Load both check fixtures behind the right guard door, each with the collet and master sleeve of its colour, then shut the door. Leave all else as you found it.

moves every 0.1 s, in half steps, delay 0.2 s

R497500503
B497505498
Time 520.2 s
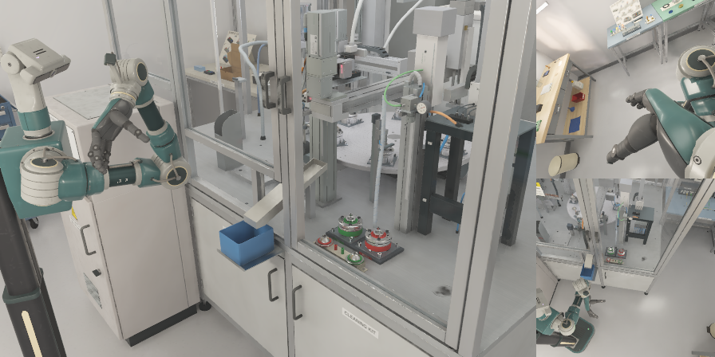C525 R411598510550555433414539468096t515488623i521606624m504606625r487607622l472604602e419639578

B491516494
B483530489
B478540486
R488494508 B477543486
B481536488
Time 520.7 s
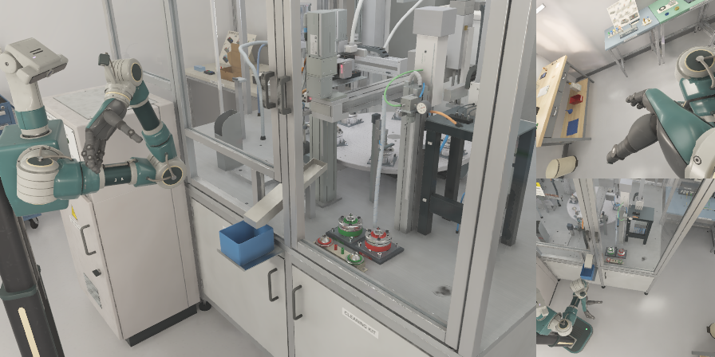C525 R403598514548556432413538470096t515488623i521606624m504606625r487607622l472604602e414639581

B488522493
hold
hold
hold
hold
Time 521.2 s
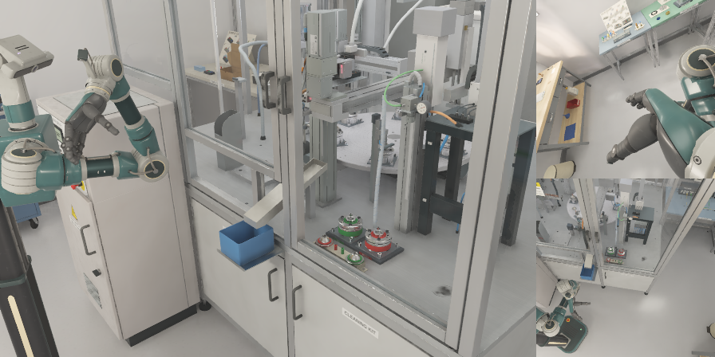C525 R390598523546555431412539472096t515488623i521606624m504606625r487607622l472604602e402639590

hold
hold
hold
hold
hold
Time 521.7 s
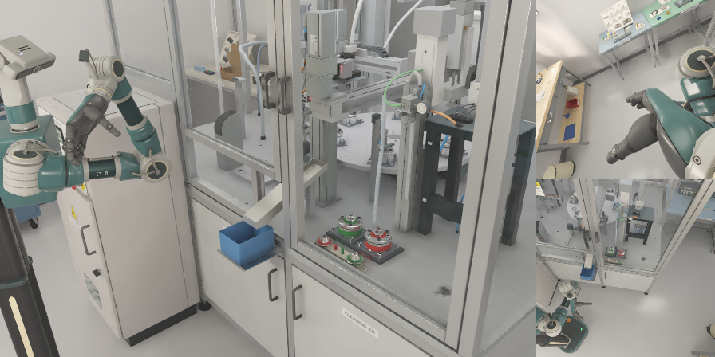C525 R391598522546555431412539472096t515488623i521606624m504606625r487607622l472604602e403639589

hold
R500500504498498499500t500502501i500498501m500498500r500498500l500499501e504510491
R505500509497496497500t500507501i500493501m500492500r500492500l500495503e506514485
R512502512494492493500t500511501i500489501m500488500r500488500l500492504e509526478
R522504516491488492500t500513500i500487500m500488500r500488500l501492504e503532482
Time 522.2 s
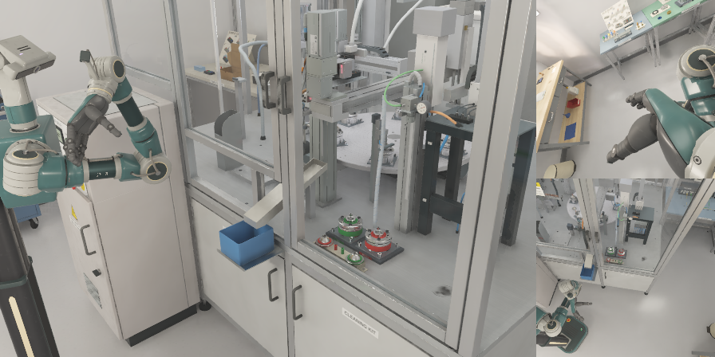C525 R392598522547555431412539471096t515489624i521604625m504605625r487605622l472603603e403639589

R530506522485484489500t500512500i500489500m500488500r500488500l501492504
R538508527482480486500t500505500i500498500m500498500r500494500l500494503
R543510531481476483500t501519499i500490500m500493499r500495500l500494502
R549510532479474482500t500503500i500497500m500496500l500496501
R552510531477474482500t500514499i500493500m500495500e480562487
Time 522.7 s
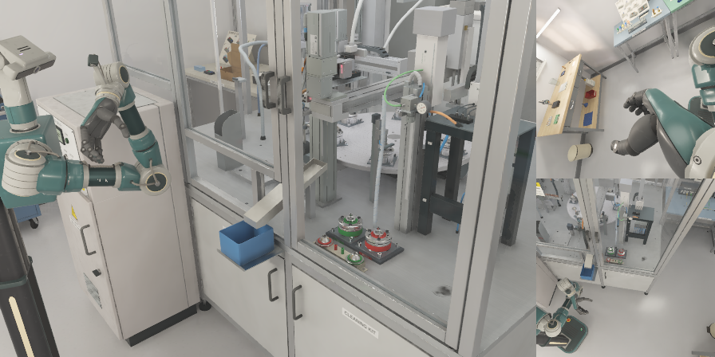C525 R401599527561541432421542455068t515506624i521589626m504590625r488588622l472591609e402648586

R552510531477474482500t499494501i500502500m500500501e483562473
R552510531477474482500t500494500e485562463
R551510533477474482500t500492500e487560455
R551510533477474482500e491556446
R552510531479474482500e493552434
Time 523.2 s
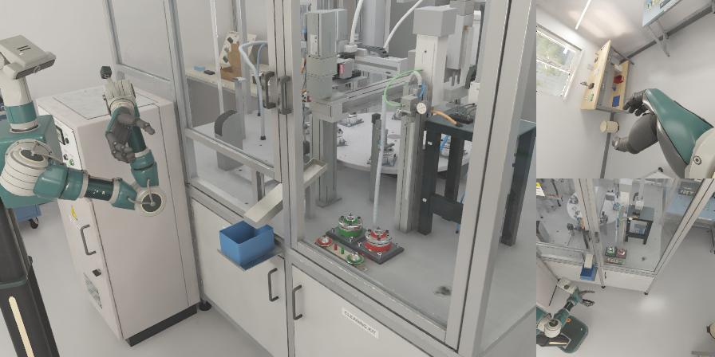C525 R416602536580517443442542430060t515510625i521585626m504586626r488586622l473584610e397663582

R552510531478472484500e493546430
R552510531477472483500e483548438
R552510531477474482500e475550448
R554510532477474482500
R553508534478472484500
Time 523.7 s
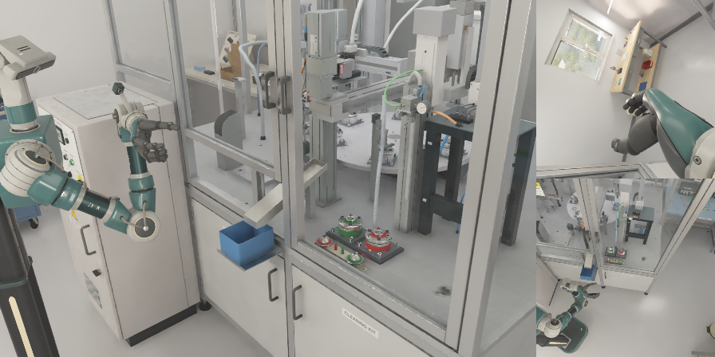C525 R431604544593494462466533412062t515509624i521585626m504586626r488586622l473584610e395677566

R552508535480472485500
R551504544481470488500e482524455
R551502554482468492500e499506447
R549500562485468496500e517490446
R548496571487466501500e529476447
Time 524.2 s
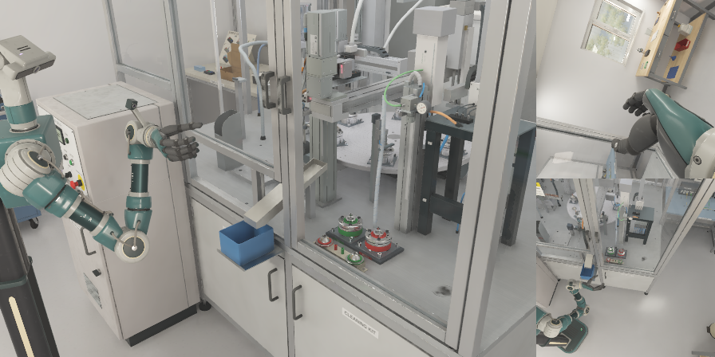C525 R446606555597477489494519402062t515509624i521585626m504586626r488586622l473584610e388686554

R548494577488464503500e529474469
R545492582489464506500e521478496
R545492587488464508500e517482512
R545488589488464508500e523474503
R545490587488462508500e531464489
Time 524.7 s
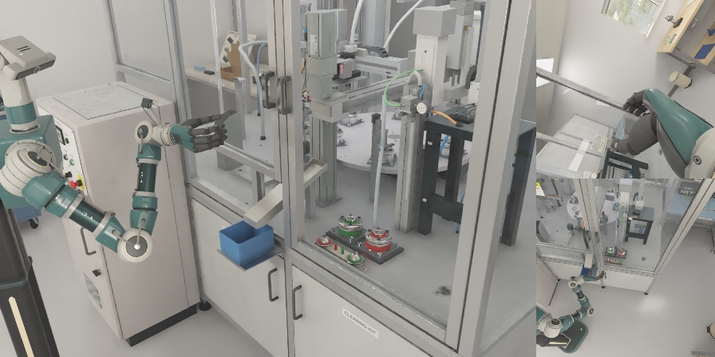C525 R459606575596480521524509403062t515509624i521585626m504586626r488586622l473584610e394682545

R547490583488462508500e533462490
R549490584488464508500e527466503
R548488586489464506500e523468512
R543488582489466506500e521468511
R539490571491470505500e521470511
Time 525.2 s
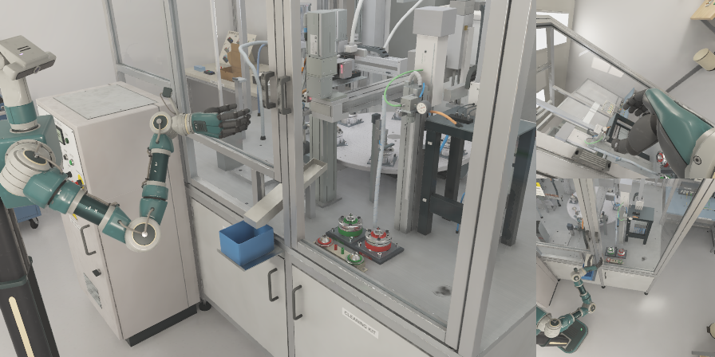C525 R472605599584491553553503415062t515509624i521585626m504586626r488586622l473584610e400674546

R531490559492474503500
R525490548492480503500
R516490533495486502500
R508492521497492501500
R502496510497496501500
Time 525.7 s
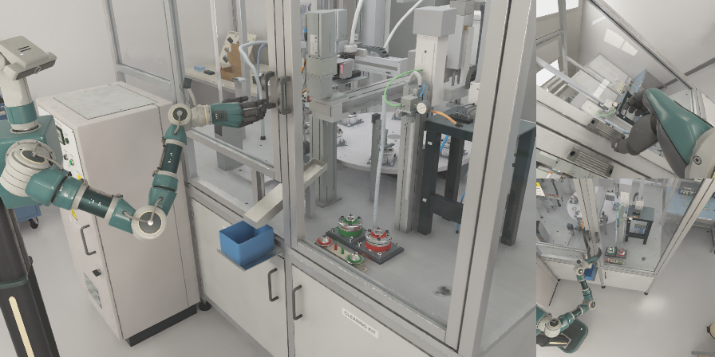C525 R482605615570499571571500430062t515509624i521585626m504586626r488586622l473584610e405667549

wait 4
R497498503
hold
R494496504
R493496506
hold
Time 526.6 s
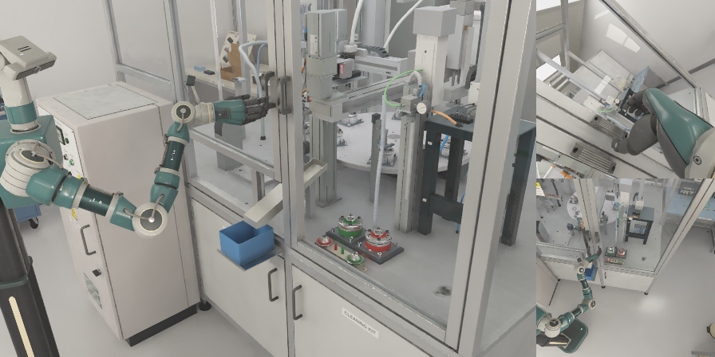C525 R483604617568500573573500432062t515509624i521585626m504586626r488586622l473584610e406665550

hold
hold
R505500509t500505500i500496500m500495500r500496500l499502499e504492495
R516502518r500495500l499501499e509482495
R534504532t500505500i500496500m500494500r500495500l499502499e518464494
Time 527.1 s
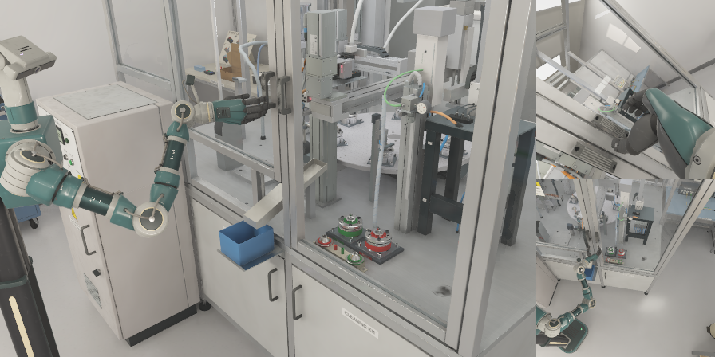C525 R482604618568500573573500432062t515509624i521585626m504586626r488586622l473584610e406665550

R549504543t500504500i500495500m500494500r500495500l499503498e523452501
R560504552t500504500i500495500m500494500r500495500l499503498e520452524
R563504557502500501500t500504500i500495500m500494500r500495500l499503498e513460547
R553502555t500504500i500494500m500494500r500495500l499508498e508464551
R539500545t500504500i500494500m500494500r500495500e504470545
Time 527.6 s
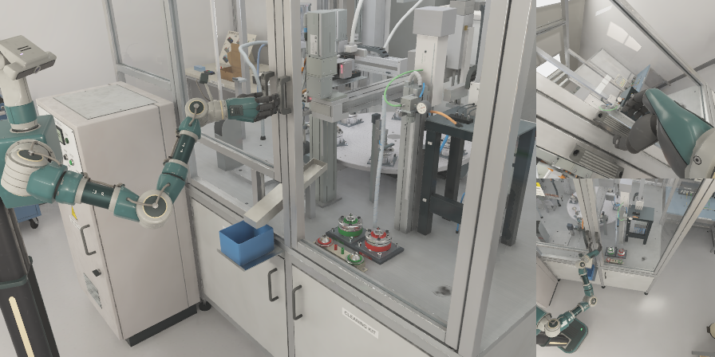C525 R493605626568500573573500432047t515516624i521578626m504576626r488578622l473582611e410656552

R526498531t500504500i500494500m500494500r500495500e503476534
R513498521t500504500i500494500m500494500r500495500e502482525
R504498511t500504500i500494500m500494500r500495500
Rt500504500i500494500m500494500r500495500
Rt500504500i500494500m500494499r500495500
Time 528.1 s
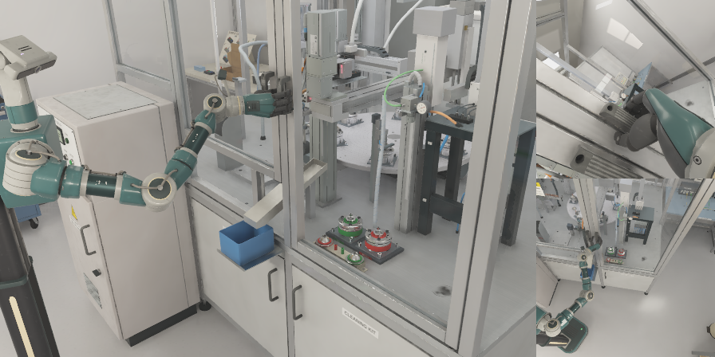C525 R504605636568499573573500432031t515521624i521569626m504567626r488570622l472590609e411649561

Rt499504500i500494500m500494499r500495500
Rt499504500i500494500m500494500r500495500
Rt500504500i500494500m500495500r500495500
Rt500505500i500499499m500495500r500495500
Rt500504500i500499499m500495500r500494500
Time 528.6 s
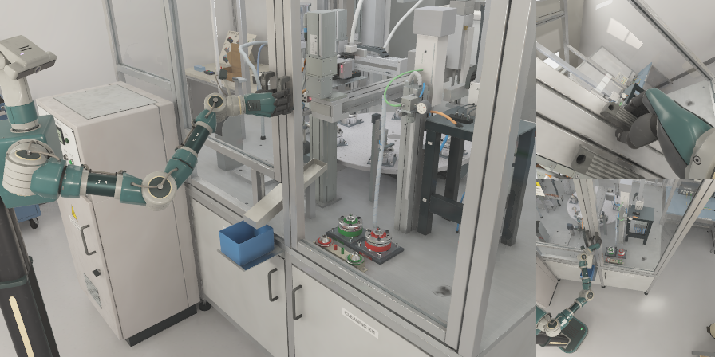C525 R504605636568499573573500432016t515527624i521560626m504557625r488562622l472590609e411649562

Rt500505500r500494500
R493498501t500505500r500494500
R486498492t500505500r500498500
R473498482t500505500r500500499
R458498467500498500500t500503500
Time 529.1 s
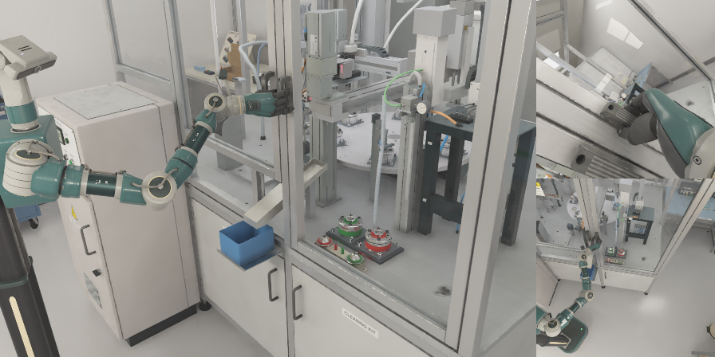C525 R504605636568500573573500432006t515535625i521559626m504551626r488554622l472590609e411649562

R442496451500496500500t501512496i499492498m500494497r501494497
R424496433500494500500t503525489i499484494m501488494r501491496l501499500
R415496418498494499500t504534482i499479491m501486492r501490496
R420496413498494499500t504532483m501488494l500498500
R428498415500494500500t503525487i499485494m501493496l500498501
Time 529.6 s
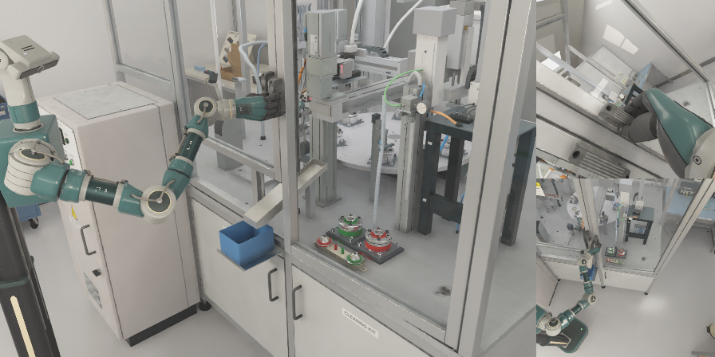C525 R494606627566500575575501434002t515538624i521558625m504552626r487556622l472590609e410657552

R438500417500494500500r500499500l500497501e477524412
R439500413498494499500l500498500e473516401
R440500407498492499500t503523487l501500500e466514396
R440500400500492500500r500497499l500501500e460510396
R444500398500494500500e451504392
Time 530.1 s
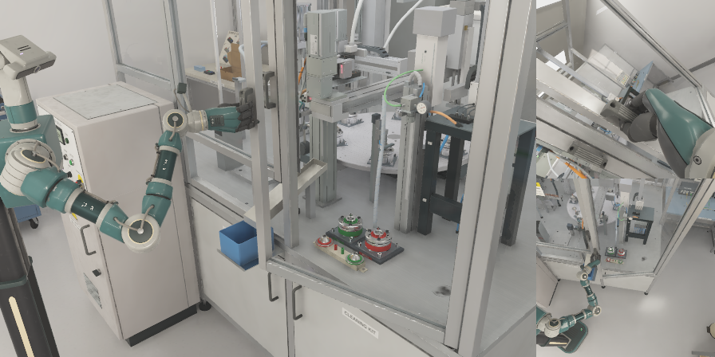C525 R476605604561500579579500439000t516546621i522554624m505546623r488551621l472586610e404665529

R447500399500494500500e441496388
R452500399498494499500e431490386
R456500399498494499500e420482383
R460502396500496500500t502522489m500496499r501496499l501501500e404472383
R462502395500496500500e390466390
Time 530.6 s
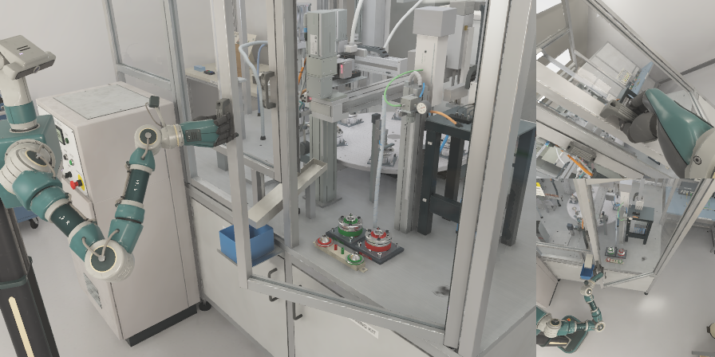C525 R461605578555499583583500445000t517546621i522554624m505545622r487551621l472587610e390665500

R467500394499494502500e392482417
R471500394499494502500i498484493r501495498e402508449
R475500391500496500500
R478500388500498500500
R481498387501498498500m500498501l500501500
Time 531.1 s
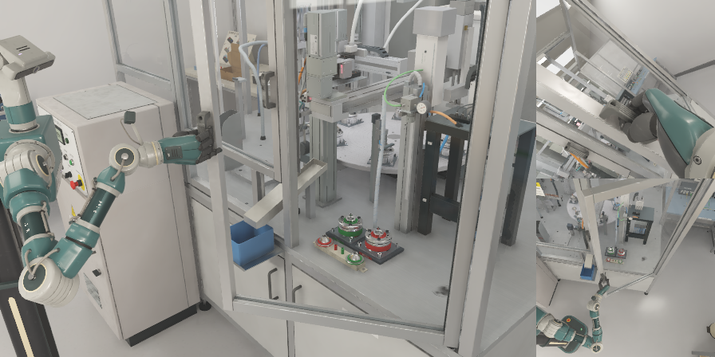C525 R453606550549500587587500451000t517547620i523555624m505545621r488551621l472588610e365661476

R485498387501496498500
R490498387500496500500t501520490m499500502
R493498388500496500500
R498498388501496498500i496484492m500501502r500496498
R500500389501496498500
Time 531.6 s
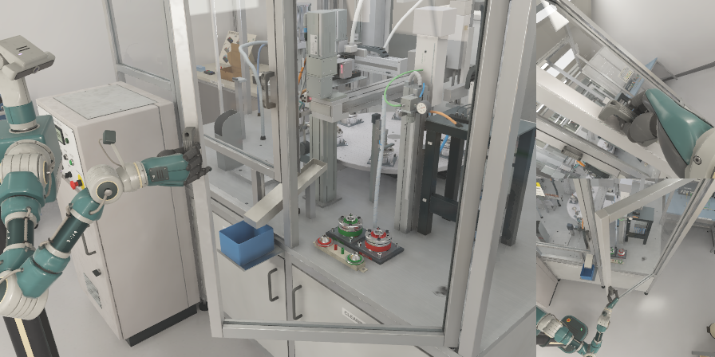C525 R449606521543500590590500457000t517547620i524554624m505543620r488549621l472588610e349666473

R504500389500496500500t502521489m500502503
R505498391498496499500
R508496399499496497500
R511498409501496498500
R509496423501498498500i492485493m499504505r501497499
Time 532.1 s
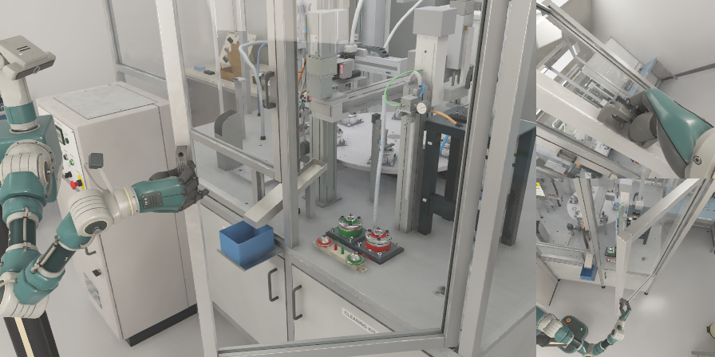C525 R450606492538500593593501462000t517547620i528551623m505542620r488547620l472588610e352665474

R506496440501498498500
R504498460t502519490i494483491r501497498
R501498478
R497498492t504519490i498482491
Rr500498499
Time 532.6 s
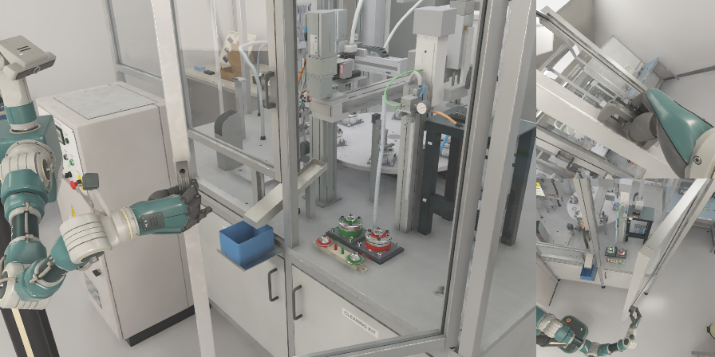C525 R453606474533500594594500467000t516548620i521554624m504543621r489548620l472588610e357657471

hold
hold
Rt501509496i497490496m500502502r500499499
R494498499t499500500i499500500m500499500r501500500
Rt500499500i500501500m500501500r500501500l500501500
R494498498t500498500i500501500m500502500r500501500l500502499
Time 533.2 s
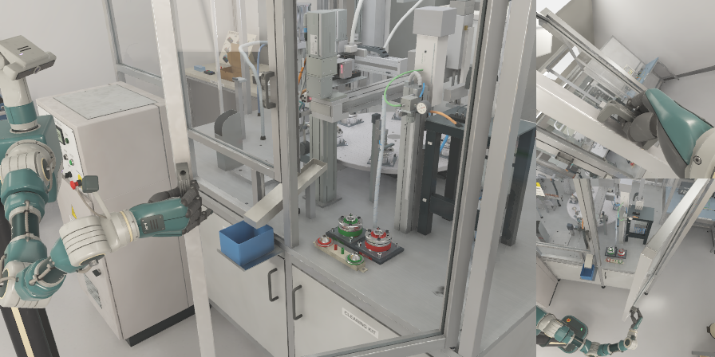C525 R454606472533499594594500467000t516548620i524554624m504543621r489548620l472588610e357657471

R494498498t500498500i500501499m500503500r500502500l500503499
R493498497t499496500i500501499m500503500r500502500l500503499
R493498497t499486503i499508500m499513502r500510500l500508497
R492498494t498477505i500516501m499527504r500517501l500511495
R491498492t498471504i498523500m500530502r500523501
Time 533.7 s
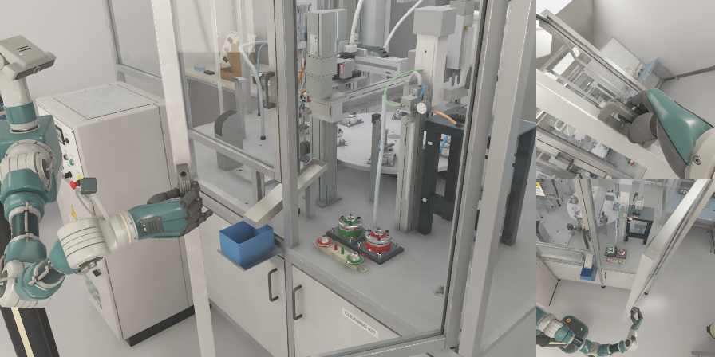C525 R453606471533499594594500467000t517546619i525559624m504548621r489553620l472591609e357657471

R491498490t499466502i497520500m500523501r499519501l500508496
R488498477t500471500i497509501m500511501r499514500
R482498462t500490500i499500501m500504501
R472500449497502501500t500503500e494478489
R460500446495502502500t500508501e488478488
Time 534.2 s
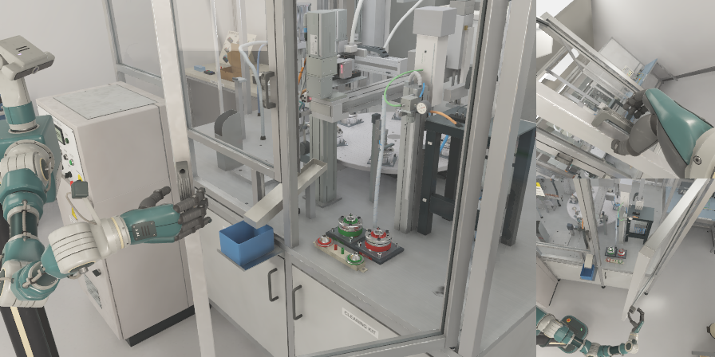C525 R451606466534499594594500466064t515504624i521585625m504582625r488581621l472603603e357655470

R441496455492506503500
R423496467487510505500
R405498483481512509500t500501500
R397500497478514510500l500499501
R409508520478512510500l500498501
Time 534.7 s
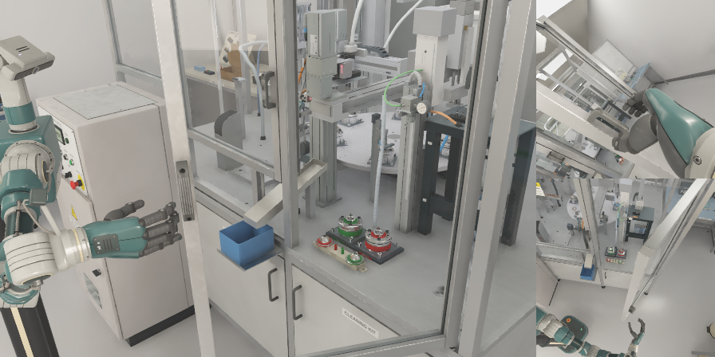C525 R438606453539507592592500461056t515511625i521582626m504582625r488583621l472604602e354654469

R429518544477510512500l500497502
R456528572477506512500l500497502e466540514
R475536594478502510500l500497502e466544518
R487542607480500511500l500497502
R490544611480498511500l500497502
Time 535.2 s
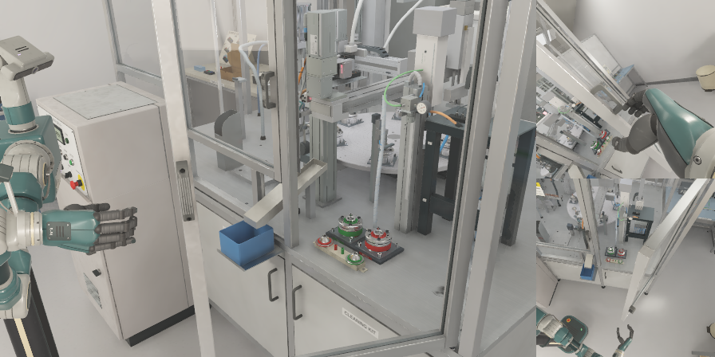C525 R419611463546529584587501452056t515512625i521582626m504582625r488583621l472600605e345664471

R491544612481498509500l500496502
R493546608483500510500l500497501
R496548605483500510500l500497501
R501552600482498512500l500497501
R514558589483496510500l500496502
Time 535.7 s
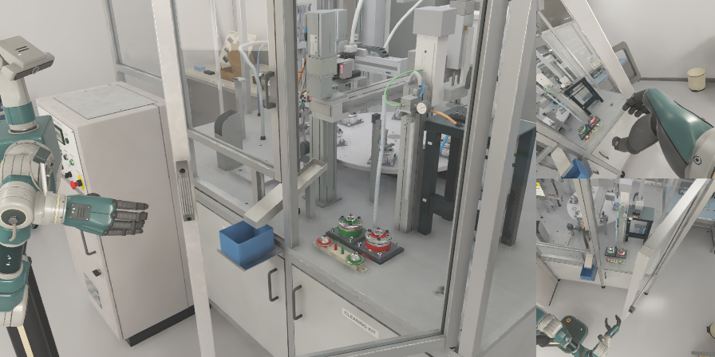C525 R417624490543547577587500451056t515512625i521582626m504582625r488583621l472594607e338674477

R530566578483494508500l500496502
R544576565484494506500l500496501
R554580556484494506500l500496500
R558582553484492506500e496496498
R560584552484492506500l500499499
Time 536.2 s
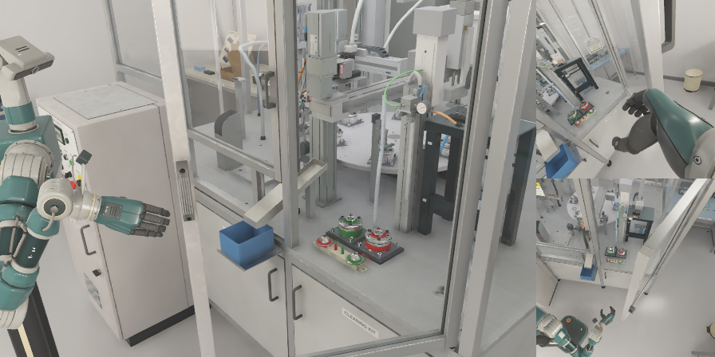C525 R423642510536562570589500454056t515512625i521582626m504582625r488583621l473587610e334678480

R560584552484494506500l500500499
R560584552484494506500l499503499
R560584552484494506500l499504498
R560584552485494504500
R560582552485492504500
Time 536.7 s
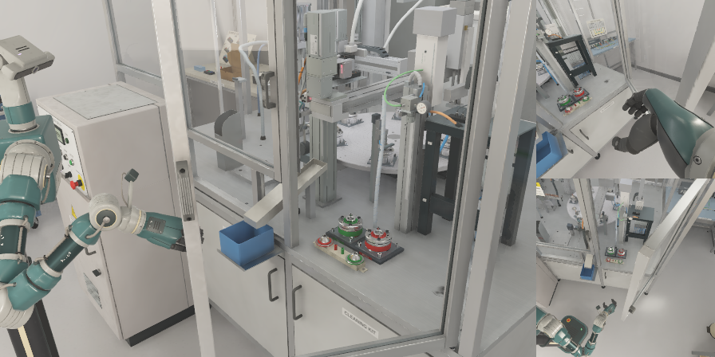C525 R438665523527573563592500461056t515512625i521582626m504582625r488583621l473581611e336677479

R560582552484492506500
R561584550484494506500
R559582549485494504500
R555574545487494505500
R546564539488496503500
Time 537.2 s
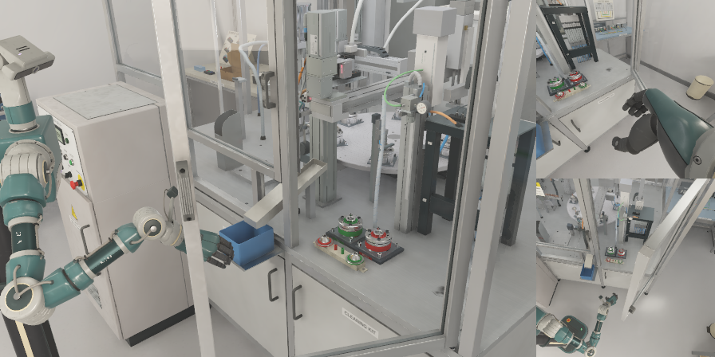C525 R454688536518582554595500468056t515512625i521582626m504582625r488583621l473582611e350675480

R532546527492498503500
R519528517495498502500
R508512508
hold
hold
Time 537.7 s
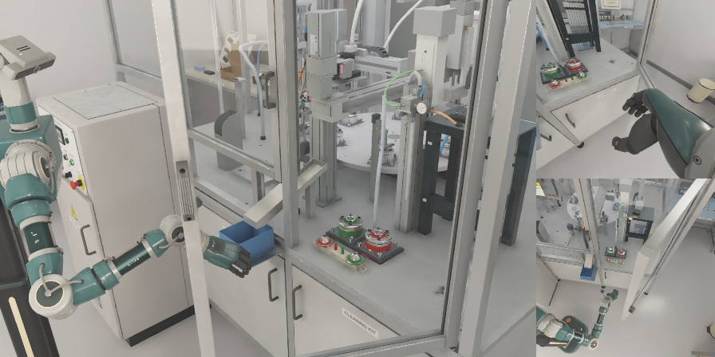C525 R463701544513587548596501472056t515512625i521582626m504582625r488583621l473582611e361680488

hold
hold
R499498502
R500498500
hold
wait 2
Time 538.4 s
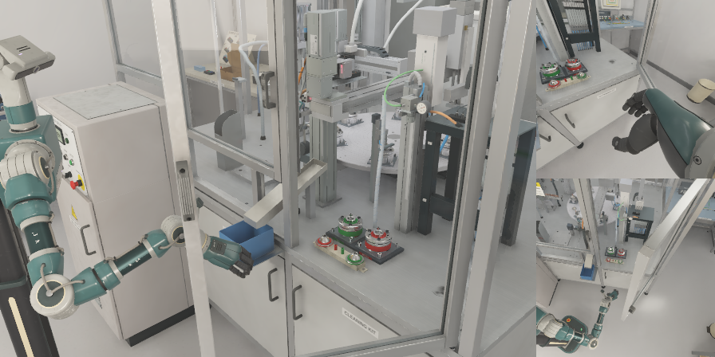C525 R463701544513587548596501472056t515512625i521582626m504582625r488583621l473582611e362680489

B502500500
B507500502
B514499504
B522499507
B530499508
B537500510
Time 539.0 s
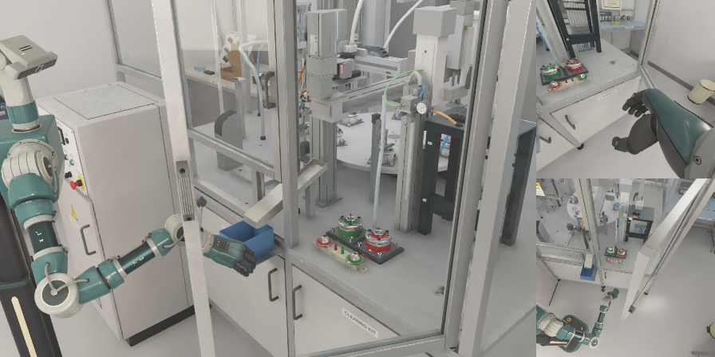C525 R466701545513587548596501473056t515512625i521582626m504582625r488583621l473582611e365680490

B542500512
B547499513
B551499514
B554499515
B556499516
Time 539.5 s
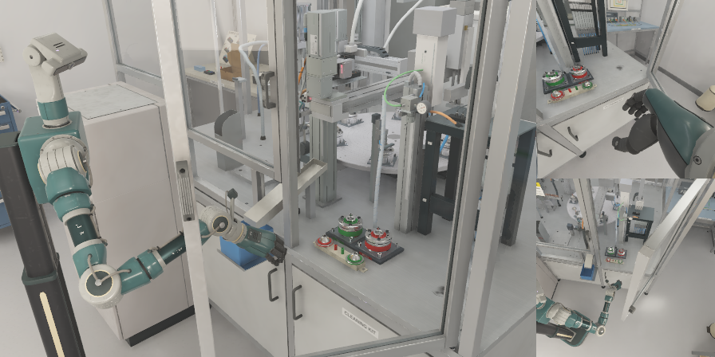C525 R491701559511587548597501477056t515512625i521582626m504582625r488583621l473582611e393680499

B556499516
B556500516
B555500515
B553499514
B549499513
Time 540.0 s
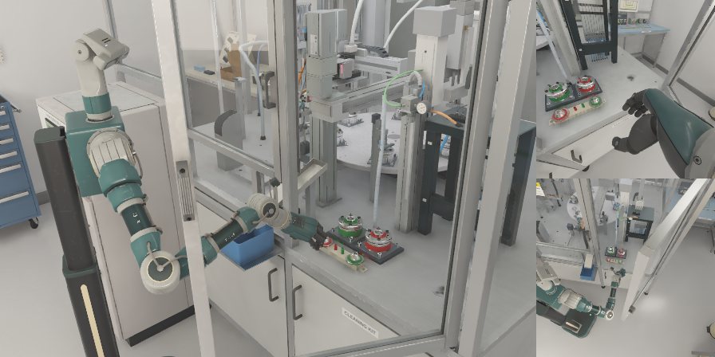C525 R518701576508587549598501482056t515512625i521582626m504582625r488583621l473582611e420680509

B545499513
B540499511
B534499510
B527500507
B519500505
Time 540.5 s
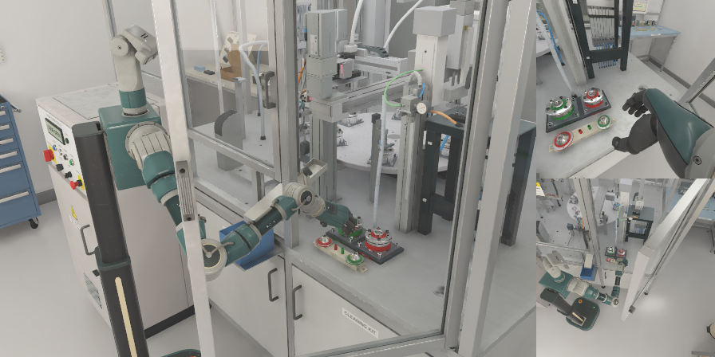C525 R542701591506587549599501487056t515512625i521582626m504582625r488583621l473582611e447680521

B512500503
hold
hold
hold
hold
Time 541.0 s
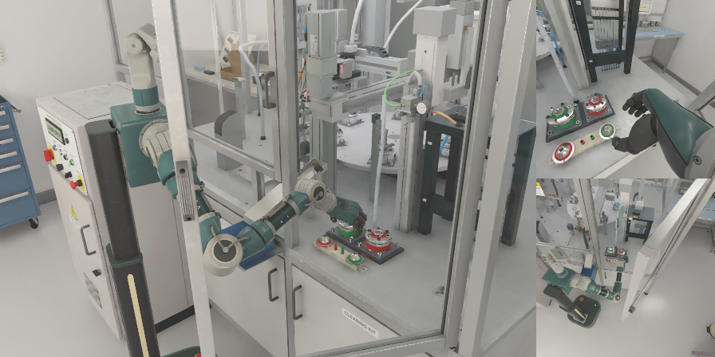C525 R548701597505587549599501488056t515512625i521582626m504582625r488583621l473582611e457680526

hold
hold
hold
hold
hold
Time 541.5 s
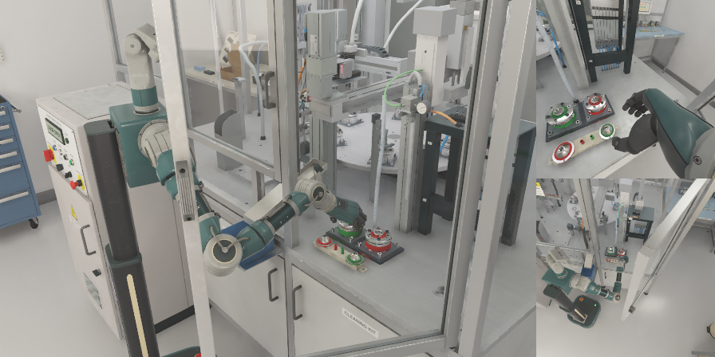C525 R548701596505587549599501488056t515512625i521582626m504582625r488583621l473582611e457680526

Rt500499500i499502500m500499500
Rt500493501i498508501m500487495r500492498l500500499
Rt500485500i496516500m501468477r501471486l502481496
Rt500481499i495517499m502465459r502461467l505461478
Rt500484498i496514497m503479459r502470454l505462457
Rr501487465l501482458
Rm500498493r501498483l500499475
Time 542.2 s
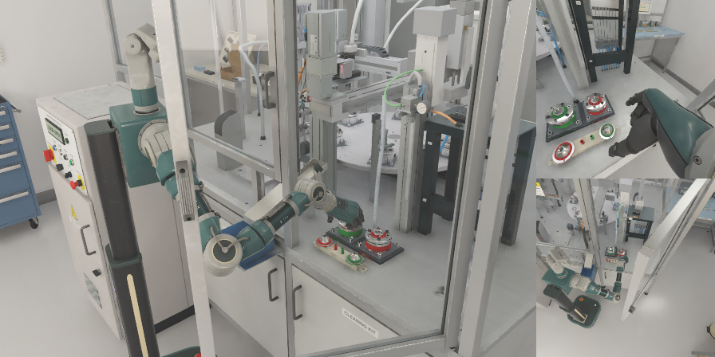C525 R548701596505587549599501488065t515494625i516601625m506546591r489546596l478547597e457680526

Rm500500497l500502489
Rr500501496
hold
hold
hold
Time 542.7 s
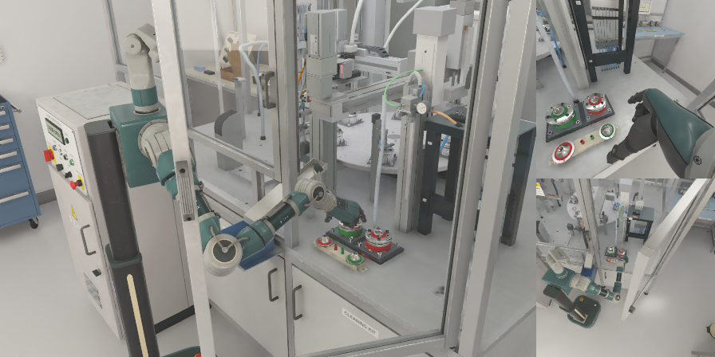C525 R548701596505587549599501488072t515488623i515606624m506544575r490540568l478539560e457680526

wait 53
R500508504t500502501i500492502
R504522511500498500500t500504501
R511542520500496500500t500505501
R519560528498494499500t500505501
R523578534499492497500t500508502i500492501m500500499r500500499l501500499
R525588537499492497500t500501500i499500500m500500499l501500500
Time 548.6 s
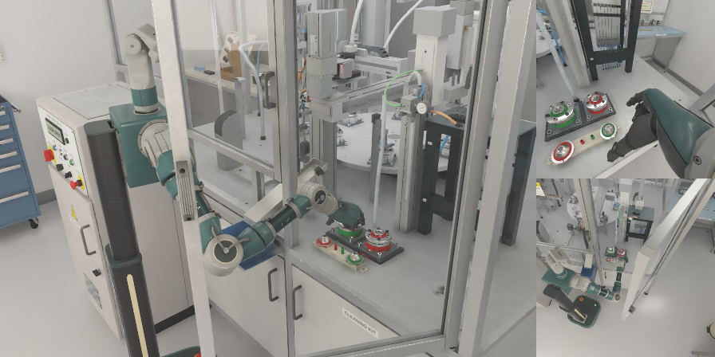C525 R550706598504587549599501490065t515491624i515598625m506544575r490541567l478539560e458681528

R525592537498492499500t500502501i500497501
R525592537498492499500t500512502i500487501m500500498r500500498l500500498
R522586531499494497500t500524502i501475500m500500497r500500497
R516578524501496498500t501528500i502472498m500500497r500500497l501500497
R509566515t500487497i500518498m500500502r500500502l500500502
